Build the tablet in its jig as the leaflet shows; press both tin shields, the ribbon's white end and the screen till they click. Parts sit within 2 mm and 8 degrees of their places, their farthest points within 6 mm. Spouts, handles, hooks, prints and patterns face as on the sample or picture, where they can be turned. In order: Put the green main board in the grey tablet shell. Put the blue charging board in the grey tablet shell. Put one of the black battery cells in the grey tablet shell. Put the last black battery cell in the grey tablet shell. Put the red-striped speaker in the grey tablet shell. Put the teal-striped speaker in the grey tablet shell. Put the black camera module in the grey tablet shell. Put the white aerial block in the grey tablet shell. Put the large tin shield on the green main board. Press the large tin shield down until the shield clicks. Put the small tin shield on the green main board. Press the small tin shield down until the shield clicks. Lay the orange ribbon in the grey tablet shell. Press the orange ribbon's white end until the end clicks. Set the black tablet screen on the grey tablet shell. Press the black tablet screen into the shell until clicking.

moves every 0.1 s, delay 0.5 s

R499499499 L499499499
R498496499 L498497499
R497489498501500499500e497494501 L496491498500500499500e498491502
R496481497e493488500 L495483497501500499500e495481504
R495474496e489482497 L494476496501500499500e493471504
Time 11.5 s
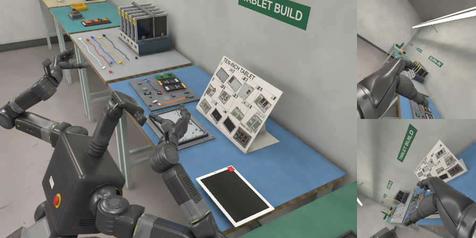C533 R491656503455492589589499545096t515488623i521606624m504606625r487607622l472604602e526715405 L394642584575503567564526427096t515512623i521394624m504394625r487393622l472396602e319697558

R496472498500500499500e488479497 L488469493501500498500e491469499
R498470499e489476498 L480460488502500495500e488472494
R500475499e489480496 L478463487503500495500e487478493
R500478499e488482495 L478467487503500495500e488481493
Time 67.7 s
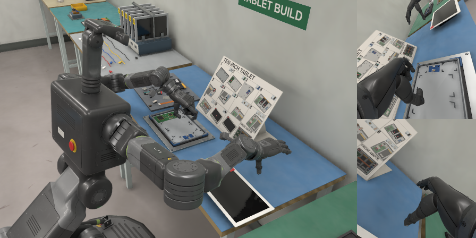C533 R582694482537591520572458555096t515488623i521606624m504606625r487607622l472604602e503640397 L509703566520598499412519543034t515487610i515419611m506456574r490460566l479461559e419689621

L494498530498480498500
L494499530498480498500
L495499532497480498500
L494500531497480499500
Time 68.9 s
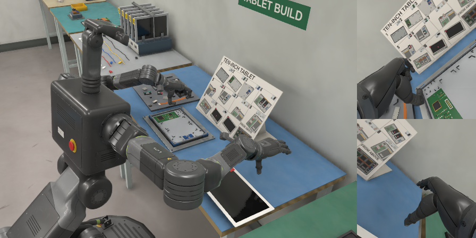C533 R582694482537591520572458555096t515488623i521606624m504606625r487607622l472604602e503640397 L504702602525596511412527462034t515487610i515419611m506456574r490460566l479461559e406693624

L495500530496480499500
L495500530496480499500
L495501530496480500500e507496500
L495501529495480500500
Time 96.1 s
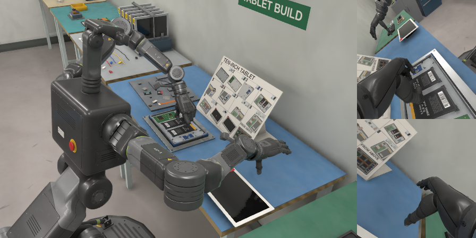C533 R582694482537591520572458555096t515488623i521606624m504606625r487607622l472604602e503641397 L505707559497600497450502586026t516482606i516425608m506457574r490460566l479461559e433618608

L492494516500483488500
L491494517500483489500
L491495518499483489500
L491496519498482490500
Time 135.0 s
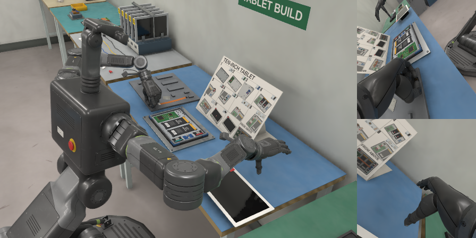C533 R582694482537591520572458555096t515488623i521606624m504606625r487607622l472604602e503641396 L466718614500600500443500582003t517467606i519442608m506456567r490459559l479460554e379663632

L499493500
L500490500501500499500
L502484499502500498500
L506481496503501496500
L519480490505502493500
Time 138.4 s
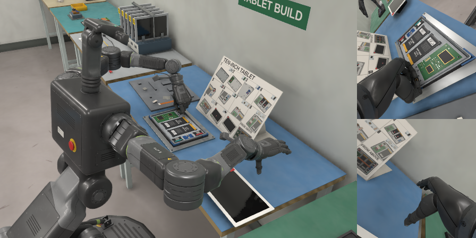C533 R582694482537591520572458555096t515488623i521606624m504606625r487607622l472604602e503640396 L501716599493599515453484587003t517467607i518442608m506455564r490458557l478459552e420659627

Lt500499500i500501500
Lt500501500i500499500
Lt500502500i500498500
Lt500503500i500497500
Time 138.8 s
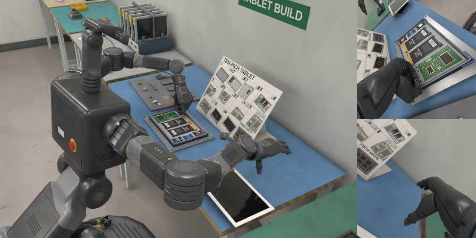C533 R582694482537591520572458555096t515488623i521606624m504606625r487607622l472604602e503640396 L502716598488599512454484587003t517467607i518442608m506455564r490458557l478459552e423659626

Lt500503500i500496500
Lt500501500
Li500497500
Li499498500m500501503r500500502l500501502
Lm500500506l501502503
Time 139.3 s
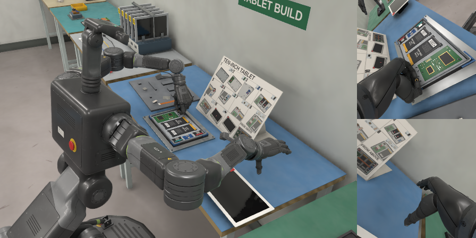C533 R582694482537591520572458555096t515488623i521606624m504606625r487607622l472604602e503640396 L502716598488598512454483587005t517468607i518442608m506455564r490458557l478459552e423659626

L500498501m500500506r500501506l500501502
L499496501m500500505l500500502
L499493500m500500502r500501504l500500502
L499491500m500500502
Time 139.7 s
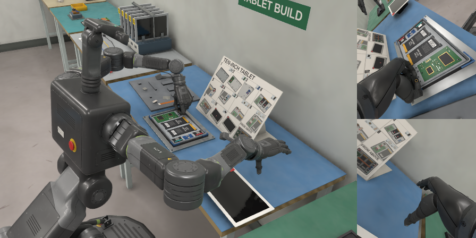C533 R582694482537591520572458555096t515488623i521606624m504606625r487607622l472604602e503640396 L501716598488598512454483587009t517470607i518438608m506455564r490458557l478459552e423659626

L499490500m500500502r500500502l500500502
L499493500t500499499
Lm500500502r500500502l500500502
hold
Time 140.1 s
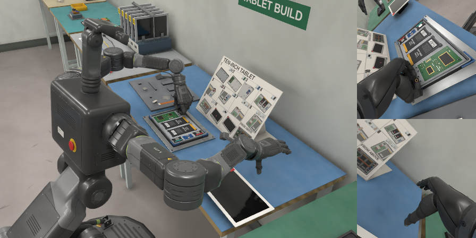C533 R582694482537591520572458555096t515488623i521606624m504606625r487607622l472604602e503640396 L501716598488599512454484587009t517470607i518437608m506456571r490459563l478460555e423659626

hold
L498494500l501500501
L498489500
L499484500
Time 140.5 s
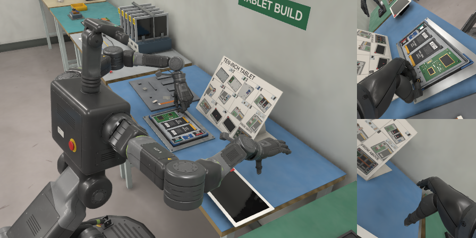C533 R582694482537591520572458555096t515488623i521606624m504606625r487607622l472604602e503640396 L502713598488599512454484587008t517469606i518437608m506456574r490459566l478460558e423658626

L499484500l500501501e502490499
L499488500
hold
hold
hold
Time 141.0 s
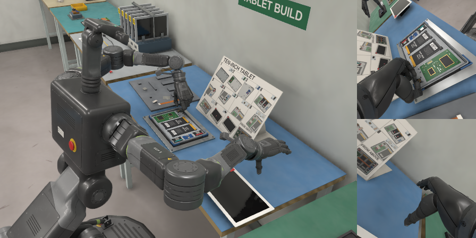C533 R582694482537591520572458555096t515488623i521606624m504606625r487607622l472604602e503640396 L501710598488599512454484587008t517469606i518437608m506456574r490459566l479460559e423657626

L498499503t499506500i499494500
L498499506501500500500t499511501i499489500
L497499512502500499500t498516503i498485502
L496498517503500499500t497516510i498483511
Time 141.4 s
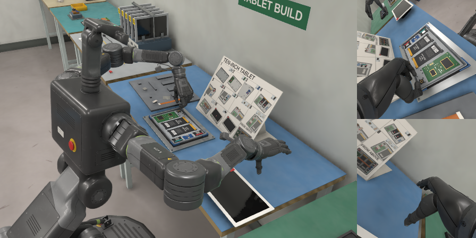C533 R582694482537591520572458555096t515488623i521606624m504606625r487607622l472604602e503640396 L501707598488599512454484587008t517469606i518437608m506456574r490459566l479461560e423655626

L495498520503500499500t499515515i499486517
L495498519503500499500t501512514
L496498515503500499500t503508508i500497506
L497498510t502503503i500498501
Lt499500501
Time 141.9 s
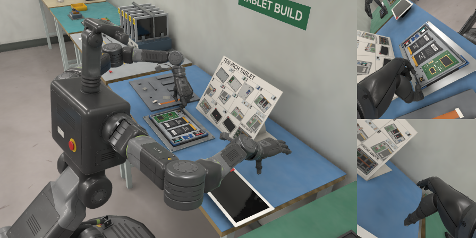C533 R582694482537591520572458555096t515488623i521606624m504606625r487607622l472604602e503640396 L501707601488598514454482587027t516482608i516424609m506456574r490459566l479461560e422654626

Lt498500500
hold
hold
hold
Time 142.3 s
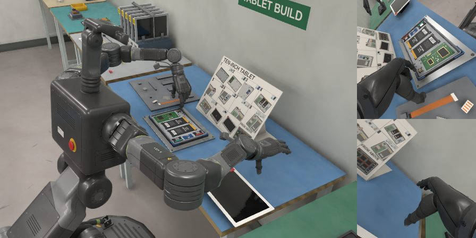C533 R582694482537591520572458555096t515488623i521606624m504606625r487607622l472604602e503640396 L500706608490598518454479586048t517497624i515412625m506456574r490459566l479461560e420654627

hold
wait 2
L498502500
L498505500
L499506501
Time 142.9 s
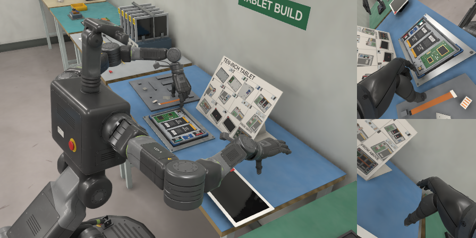C533 R582694482537591520572458555096t515488623i521606624m504606625r487607622l472604602e503640396 L500706609490598518454479586049t515497624i515410625m506456574r490459566l479461560e420654627

L499504501
L498502500
L497500499
L497499499
L497499499
L497499499
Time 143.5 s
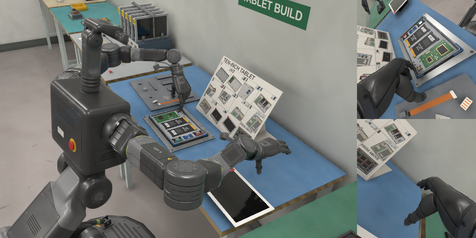C533 R582694482537591520572458555096t515488623i521606624m504606625r487607622l472604602e503640396 L500708609490598518454479586049t515497624i515410625m506456574r490459566l479461560e420655627

L497498499
L498495500
L499491501e500493500
L499486501e499491500
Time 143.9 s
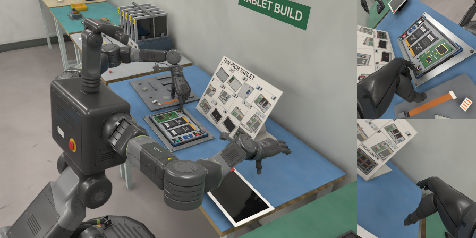C533 R582694482537591520572458555096t515488623i521606624m504606625r487607622l472604602e503640396 L499709609490598518454479586049t515497624i515410625m506456574r490459566l479461560e419656627

L499484500e500491499
L499488500
hold
hold
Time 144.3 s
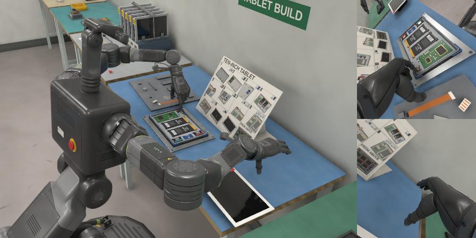C533 R582694482537591520572458555096t515488623i521606624m504606625r487607622l472604602e503640396 L499708608490598518454479586049t515497624i515410625m506456574r490459566l479461560e419654627

hold
hold
L499499499500500499500t500497497i500506491
L500499497t501492490i501511483
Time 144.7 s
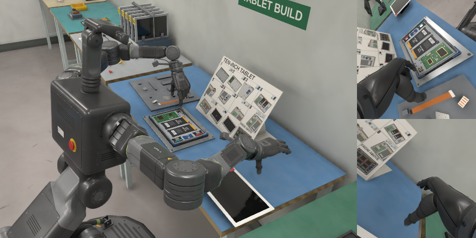C533 R582694482537591520572458555096t515488623i521606624m504606625r487607622l472604602e503640396 L499703608490598518454479586049t515497624i515410625m506456574r490459566l479461560e419652627

L500500495500501499500t501488483i501511484
L501501494499502500500t501490486i501510491
L501502493t500490491i501510497
L502503491499501499500t500490497i501511500
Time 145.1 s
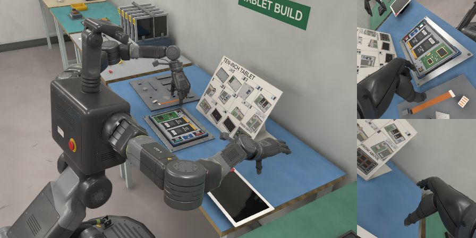C533 R582694482537591520572458555096t515488623i521606624m504606625r487607622l472604602e503640396 L499703608490598518454479586049t515497624i515410625m506456574r490459566l479461560e419652627

L502505490499502499500t501489499i501505500
L501506490498502499500i500504500
L502507491498502499500t500499499i501505498m500500499r500500499l500500499
L502507491t499506500i500502500m499500500r500501500l501500500
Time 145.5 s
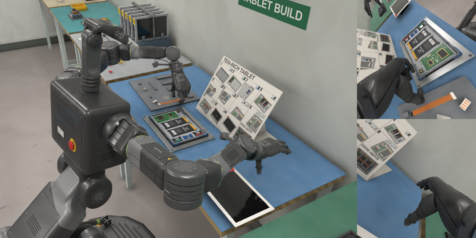C533 R582694482537591520572458555096t515488623i521606624m504606625r487607622l472604602e503640396 L499704607490598518455480587028t516484608i516425608m506456574r490459566l479461560e420653627

L502507492499501499500t500502500
L501507493499501499500t501497500m500500501
L500507495499501499500t501496500
L500506496t500497499i500504499m501500500r500499500
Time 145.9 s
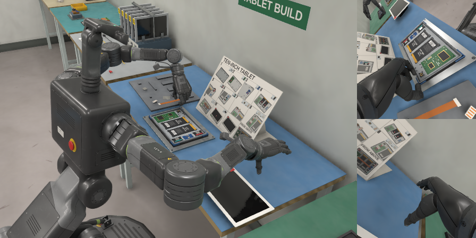C533 R582694482537591520572458555096t515488623i521606624m504606625r487607622l472604602e503640396 L501706602492598516457482588013t517472606i517433608m506456574r490459566l479461560e421655627

L499506498t501491496i502511495m500500497r500500498l500500498
L499507499t500499500i500499500m499500500r500499500l499500500
L499507500i499496501m500500501
L499507500m500500502r500500501l500500501
